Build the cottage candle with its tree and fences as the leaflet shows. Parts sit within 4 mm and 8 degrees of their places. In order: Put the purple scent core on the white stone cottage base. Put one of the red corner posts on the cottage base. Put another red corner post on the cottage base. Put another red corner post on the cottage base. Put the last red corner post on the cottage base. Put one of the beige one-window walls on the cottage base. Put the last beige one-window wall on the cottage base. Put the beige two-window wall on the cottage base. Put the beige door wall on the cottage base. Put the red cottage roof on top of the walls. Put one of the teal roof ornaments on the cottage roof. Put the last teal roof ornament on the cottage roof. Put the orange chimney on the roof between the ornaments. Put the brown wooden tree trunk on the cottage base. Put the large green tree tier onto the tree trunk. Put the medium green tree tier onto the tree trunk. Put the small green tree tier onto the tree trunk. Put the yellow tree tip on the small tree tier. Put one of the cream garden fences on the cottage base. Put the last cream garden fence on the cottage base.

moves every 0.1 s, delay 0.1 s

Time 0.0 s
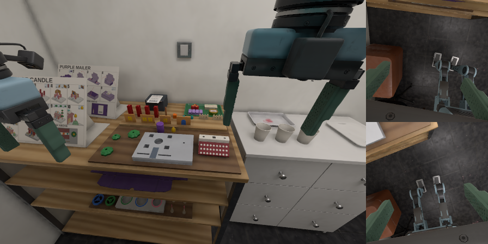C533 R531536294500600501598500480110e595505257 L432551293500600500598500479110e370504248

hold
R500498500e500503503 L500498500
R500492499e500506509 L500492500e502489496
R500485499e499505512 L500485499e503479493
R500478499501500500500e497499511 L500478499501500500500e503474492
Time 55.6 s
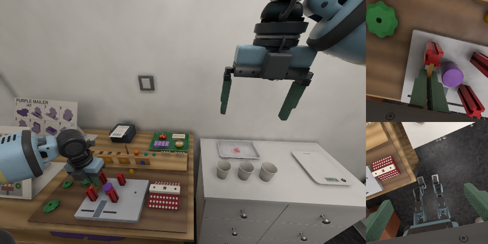C533 R535541313500600501598500480110e593523277 L412632329500600500600500494004e362562271

L500502500
hold
hold
L500502500500500500515
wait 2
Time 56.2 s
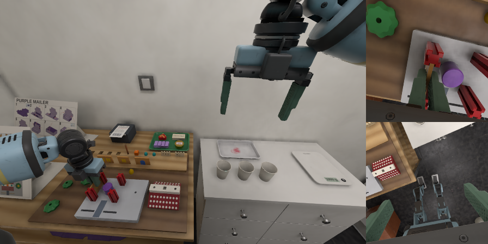C533 R535541314500600501598500480110e593523277 L412632329500600501600500494013e362562271

hold
L500494500
L500486500
L501481501500497500500
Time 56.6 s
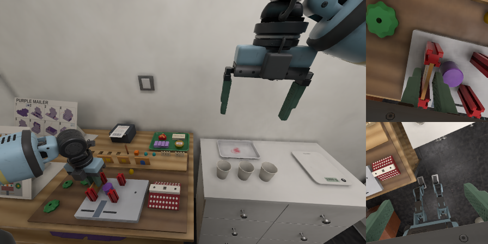C533 R535541313500600501598500480110e593523277 L412630329500600501600500494019e362561271

L502483504500492500500
L504488509500487500500
L505493513500483500500
L505495516500481500500
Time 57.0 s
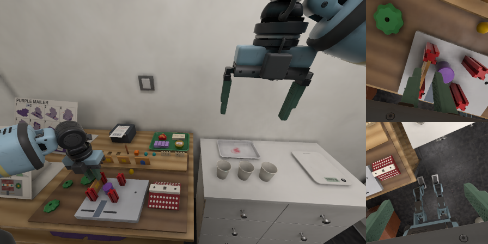C533 R535541313500600501598500480110e593523277 L414624331500600501600500508019e362561272

L505497516500481500500
L505498516500481500500
L506499516500481500500
L506499516500481500500
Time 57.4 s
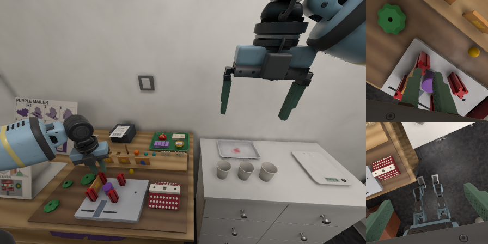C533 R535541313500600501598500480110e593523277 L416623338500600500593500536019e365562278

L506500516500482500500
L506500516500482500500
L505500516501481500500
L505500516501481500500e510499512
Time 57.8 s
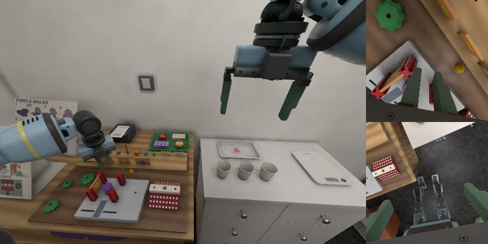C533 R535541313500600501598500480110e593523277 L418623345500600500580500560019e370564284

L506500516500482500500
L506500516500482500500
L505502516500481500500
L505501516500481500500
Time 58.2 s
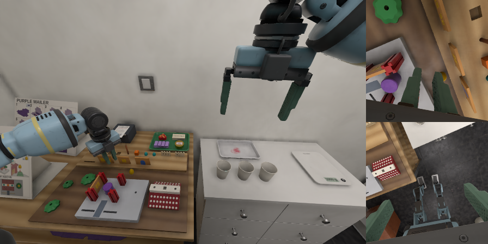C533 R535541314500600501598500480110e593523277 L421624352500600500560500580019e374564289

L505501516500481500500
L506502516501482500500
L506503516501482501500
L506504515500481500500
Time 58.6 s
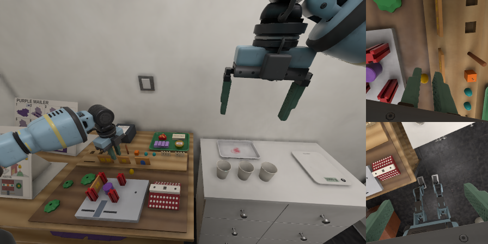C533 R535541314500600501598500480110e593523277 L423624359500600500535500594019e379566294

L505506515500481500500
L504508512501484500500
L503510508501489500500
L501509505500493500500
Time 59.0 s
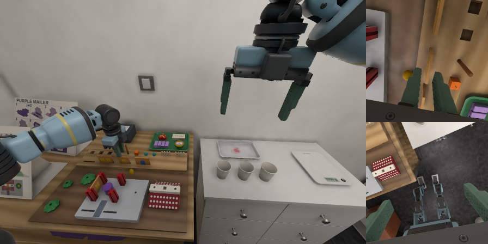C533 R535541314500600501598500480110e593523277 L425627365500600501510499599019e384567298

hold
L500501500
hold
hold
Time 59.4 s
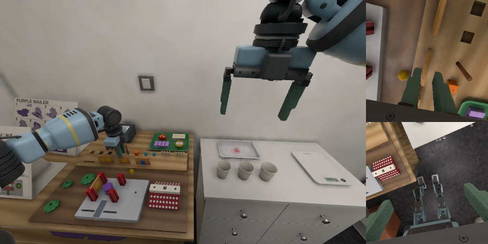C533 R535541314500600501598500480110e593523277 L425629366500600500506500600019e386569299

L500505499
L500511499
L500516499e500502500
L500517500
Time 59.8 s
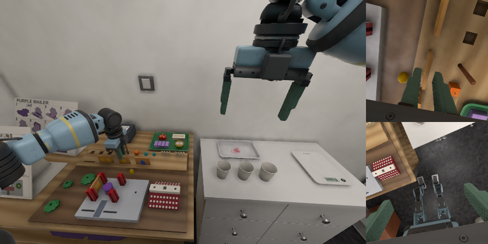C533 R535541314500600501598500480110e593523277 L425632365500600500506500600019e386569299

L500513501
L500507501
L500503500
hold
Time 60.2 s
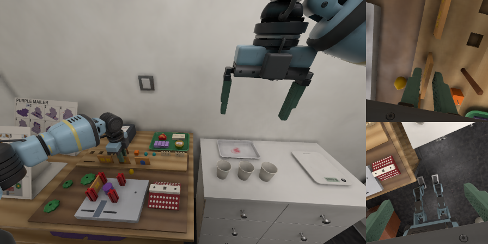C533 R535541314500600501598500480110e593523277 L425637365500600500506500600019e386570299

hold
L500500500501500500481
hold
hold
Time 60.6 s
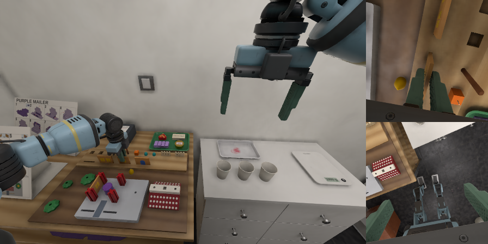C533 R535541314500600501598500480110e593523277 L425637365500600501506499600004e386570299

hold
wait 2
L500492500
L500484499500502500500
L500480499500508500500
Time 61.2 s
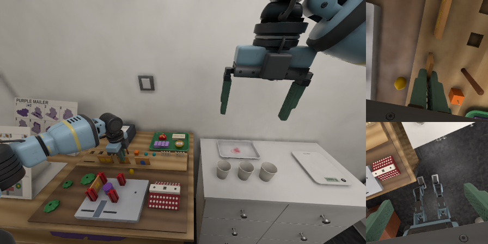C533 R535541314500600501598500480110e593523277 L425636365500600501506499600004e386570299

L501480498499515500500
L502480497499518500500
L501481495500519500500
L501482492500518500500
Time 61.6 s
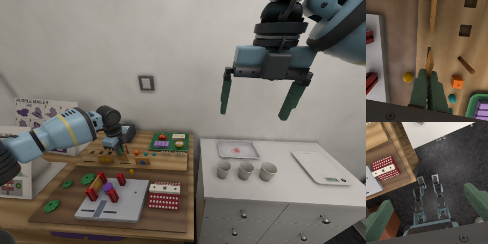C533 R535541314500600501598500480110e593523277 L426626364500600501528499596004e384566298

L502483490500518500500
L503485488499518500500
L504486486499518500500
L504488485500518500500e492492493
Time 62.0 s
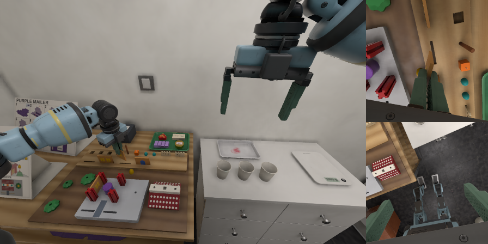C533 R535541314500600501598500480110e593523277 L426620360500600501550499587004e382564296

L504490483500519500500
L504492482500518500500
L504496481499518500500
L504496481499518500500
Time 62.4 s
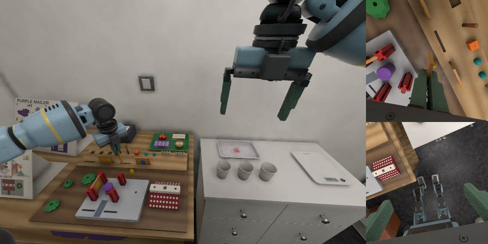C533 R535542314500600501598500480110e593523277 L428616354500600501572499570004e378563294

L504497481500518500500
L504498481500518500500
L504498480500518500500
L505499480499518500500
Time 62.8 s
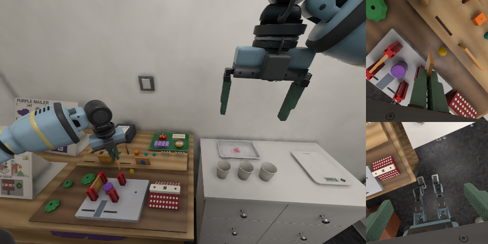C533 R535542314500600501598500480110e593523277 L430614344500600501589499545004e374562289

L505499481499518500500
L505499481500519500500
L504499481500518500500
L504500481500518500500
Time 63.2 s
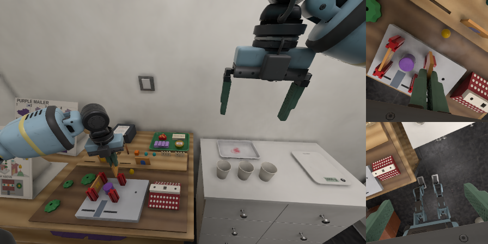C533 R535542314500600501598500480110e593523277 L432614337500600501598499522004e372562287

L504501481500517500500
L504503484500514500500
L503505488499509500500
L501504494499504500500
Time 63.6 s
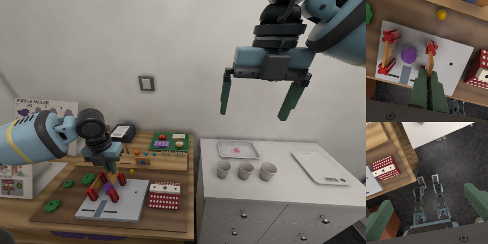C533 R535542314500600501598500480110e593523277 L434614329500600501600500497004e370562284

L500502498
hold
hold
L500502501
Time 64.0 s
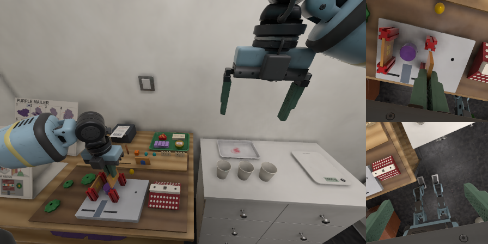C533 R535542314500600501598500480110e593523277 L434615327500600500600500494004e369562284

L499504502
L499504501
L500504501e499497500
L500506500
